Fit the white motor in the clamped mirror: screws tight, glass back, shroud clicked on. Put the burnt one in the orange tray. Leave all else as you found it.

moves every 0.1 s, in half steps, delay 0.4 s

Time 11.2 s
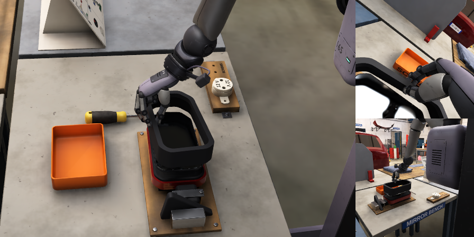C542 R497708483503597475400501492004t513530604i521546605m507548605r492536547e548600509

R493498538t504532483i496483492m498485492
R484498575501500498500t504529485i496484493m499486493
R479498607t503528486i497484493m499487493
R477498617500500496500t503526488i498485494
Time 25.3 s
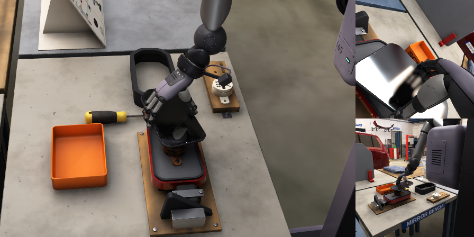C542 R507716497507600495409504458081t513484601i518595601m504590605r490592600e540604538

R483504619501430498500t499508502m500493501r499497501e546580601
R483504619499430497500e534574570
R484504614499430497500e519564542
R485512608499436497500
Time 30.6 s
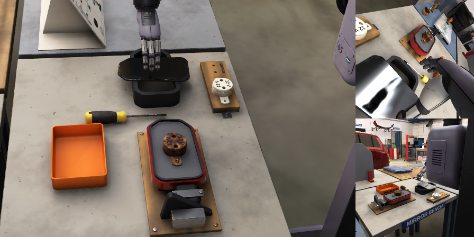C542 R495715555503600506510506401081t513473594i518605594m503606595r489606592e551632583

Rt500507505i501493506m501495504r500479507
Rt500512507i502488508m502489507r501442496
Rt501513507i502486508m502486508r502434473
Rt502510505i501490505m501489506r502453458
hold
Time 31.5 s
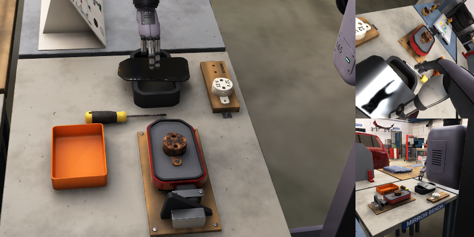C542 R495715555503600506510506401081t514487602i520590604m505591604r491535564e551632583

R465502431492494528500i500487501m500487500
R453508405490492536500t500507500i500489500m500488500
R446516396489492540500t500504500i500496500m500495500
R444522393488492542500i500496499m500496500
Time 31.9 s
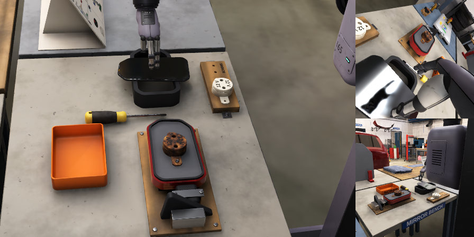C542 R495715554502600506510505401079t513494604i520586605m505587605r492534555e551632583

R444526393488492542500t500506500i500499500m500499500
R444528393490492543500t500510500i500497500m500496500r500500498
R449526400489492540500t500499500i500499500m500499500r500500501
R466518430492496528500r500500501
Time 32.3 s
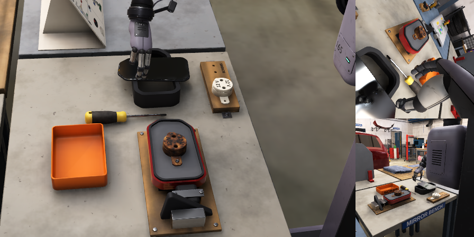C542 R486717540482598500513503401055t513506604i520574606m505574605r492534555e549633580

R483508463495498516500
Ri500501500
hold
hold
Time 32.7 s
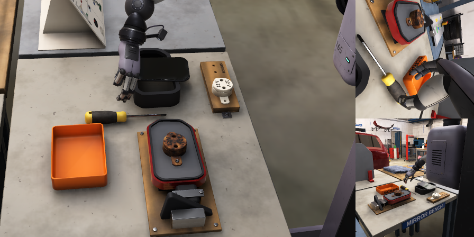C542 R476721522460591493518500402048t513511604i520571605m505571605r492534555e543638574

R495526497t500501500i500499500
R489554495501500498500t501509500i500496500m500496500r500500499
R487572494t500503500i500497500m500497500r499500500
R490568496t500510500i500495500m500495500r500500499
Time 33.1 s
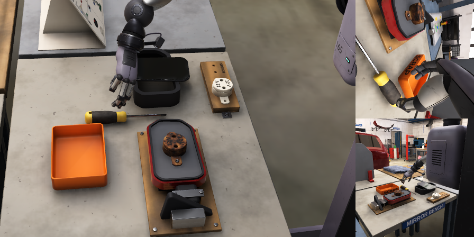C542 R474722520456590492518500402052t512507604i520572605m505572605r492534556e542641573

R497558498t500498500i500499500m500499500r500500501
R501546498i500501500
R501530498m500501500
Ri500501500
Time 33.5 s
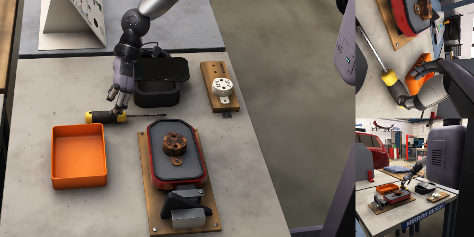C542 R472730519457590492518500402044t513512604i520569605m505569605r491534555e540646570

hold
Rt500505500i500496500m500496500r500500499
Ri500495500m500495500
Rt500505500i500495500m500495500
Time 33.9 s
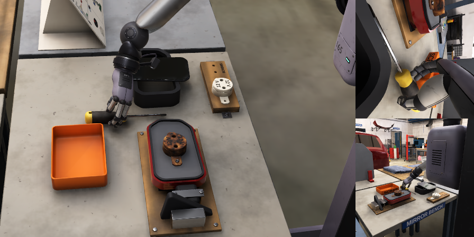C542 R472738519457590492518500402045t513511604i520569605m505568605r492534556e539653567

Rt500504500i500495500m500495500
Rt500504500i500495500m500495500
Rt500504500i500495500m500495500
Rt500504500i500495500m500495500
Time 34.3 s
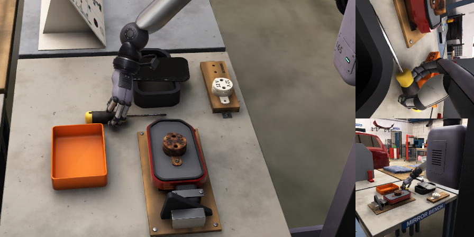C542 R472738519457590492518500402038t513514604i520565605m505564605r492534555e539653567

Rt500504500i500495500m500495500
Rt500499500i500495500m501500500
Rt500505499i500498499m500498499
Rt501517496i499494498m500493497r500500498
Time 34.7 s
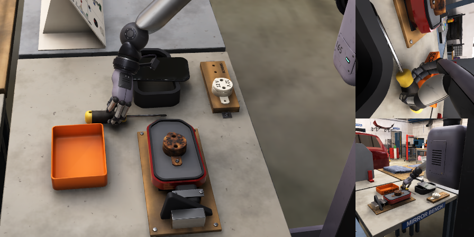C542 R472738519457590492518500402028t513518604i520559605m505559605r492534555e539653567

Rt502527491i499490496m499488495
Rt503528490i498488496m499487495r500500498
Ri498487496m499486494r500500498
Rm500485494r500500498
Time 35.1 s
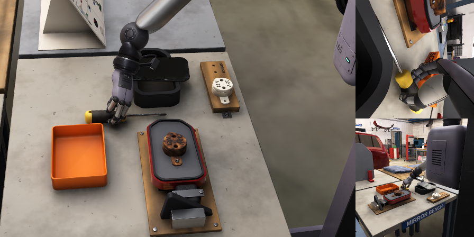C542 R472738519457590492518500402026t513518605i520556605m505557605r492534555e539653567

Ri499486496r500500498
Rr500500498
hold
Rr500500498
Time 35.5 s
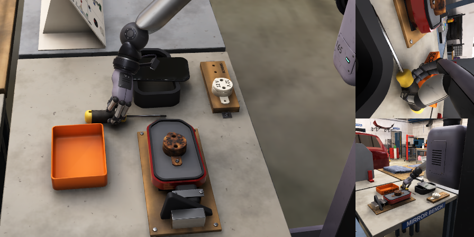C542 R472738519457590492518500402023t513521604i519556605m505557605r492534552e539653567

R501492498
R504482498r500501498
R503464499
R503442499
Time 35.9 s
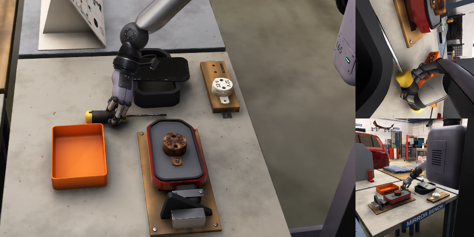C542 R472738519457590492518500402023t513521604i520556605m506557605r492534550e539653567

R501422498
R502412497r500501499
R501424498
R504452498
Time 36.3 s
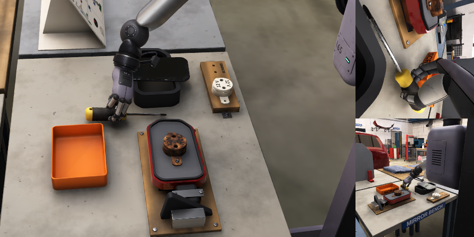C542 R472735519457590492518500402023t513521604i520556605m506557605r492535548e539651568

R503478499
hold
hold
hold
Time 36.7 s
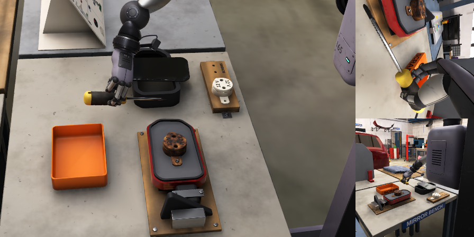C542 R472722519457590492518500402023t513521604i520556605m506557605r492536547e540642571

R532472475500512500500
R565450451500526500500
R598442429500542500500
R613452419500552500500
R618472420498562499500
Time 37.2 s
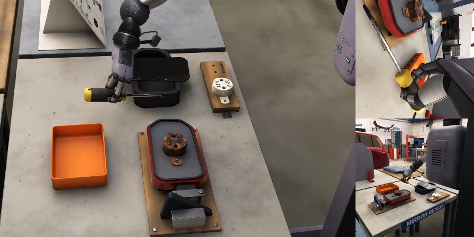C542 R472721519457590492518500402023t513521604i520556605m506557605r492536547e541641571

R615488423498568499500e484382373
R613498427500570500500e482412353
R612502428502572501500e483442344
R613504427503570499500e487468342
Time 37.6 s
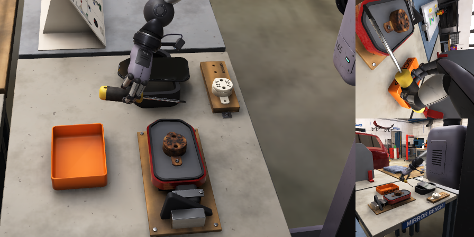C542 R485713509456590501499500400023t513521604i520556605m506557605r492536547e543625571

R613504427503570499500e490492344
R613506424503570499500e496510347
R613504424502570501500e502526356
R613504424502570501500
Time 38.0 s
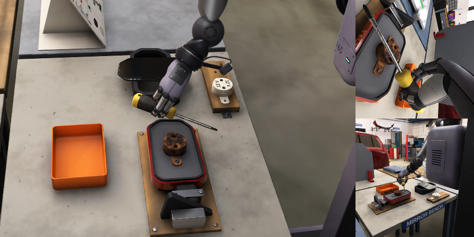C542 R503712496460590516460499408023t513521604i520556605m506557605r492536547e540608548

R613506427500570500500
R611520427501568498500
R603540432501564498500e500608404
R576568448501548498500e486638439
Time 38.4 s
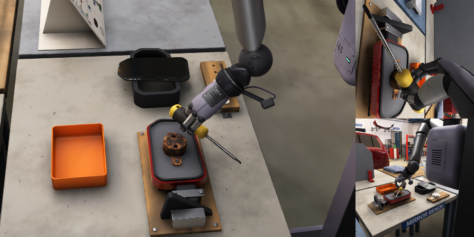C542 R522713484470590532427500432023t513521604i520556605m506557605r492536547e539608523

R546588472500528500500e477650476
R520596491500512500500e483634494
R506588499
R503572499e496580507
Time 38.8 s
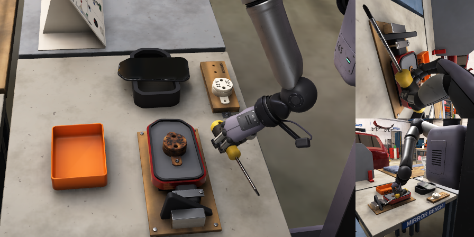C542 R540716472485590541406500465023t513521604i520556605m506557605r492536547e540619502

R503554499499500502500t502521494i498490497m499489497
R502532501t501507498i499496499m500496499
Rt500499500i500501500m500501500
Rt500498500i500502500m500502500
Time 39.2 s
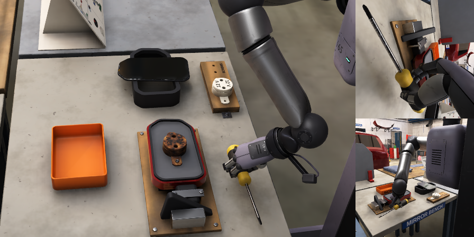C542 R546731468490590543403500478023t513521604i520556605m506557605r492536547e537641499

Rt500497500i500503500m500503500
Rt500497500i500504500m500504500
Rt500491500i500510500m500510500r500499504
Rm499508500r500498505
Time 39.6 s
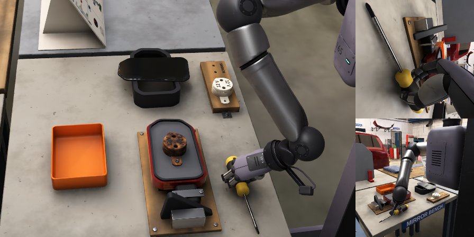C542 R546738468490590543402500478025t513519604i520557605m506558605r492536547e538649499

Rt499495500r500498506
Rr500499504
Rr500500503
Rr500500502
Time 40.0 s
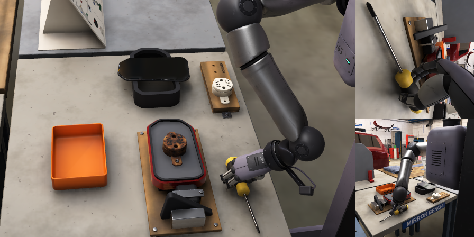C542 R546738468490590543403500478035t513515604i520562605m506563606r492536548e538649499

hold
hold
R499470502492500498500
R495442504484500495500
R493436507472500492500
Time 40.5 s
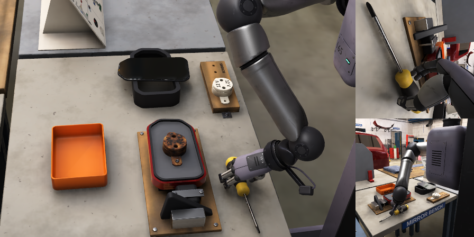C542 R546738468490590543403500478046t512510604i520568605m505569606r492534555e538649499

R491452511461500490500t500497500i500504500m500503500
R490470517449500487500
R487478520437500485500i500503500e467478623
R489484526426500483500e472496649
R491486530418502480500
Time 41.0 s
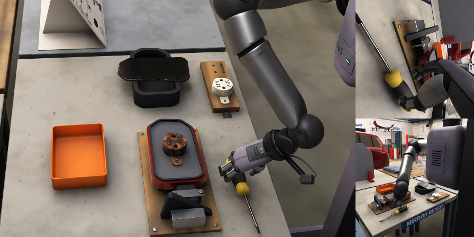C542 R546731468492593536403500478046t512510604i520568605m505569606r492534555e535643504

R493490534414502480500
R495492535414500480500
R502494539414500480500
R510494541414500480500
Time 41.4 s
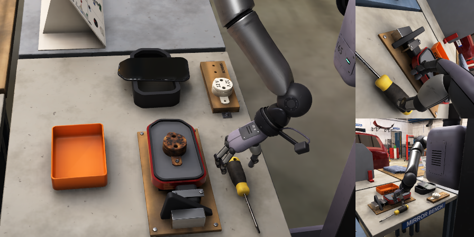C542 R544727470499600503403500478052t512507604i520572605m505571606r492534555e530638523

R515496544415500481500
R517498545419500483500
R514502539442498488500
hold
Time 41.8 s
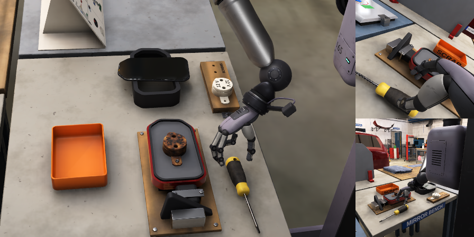C542 R543726474510588454402500479052t512507604i520572605m505571606r492534555e532644553

R505500508
hold
hold
hold
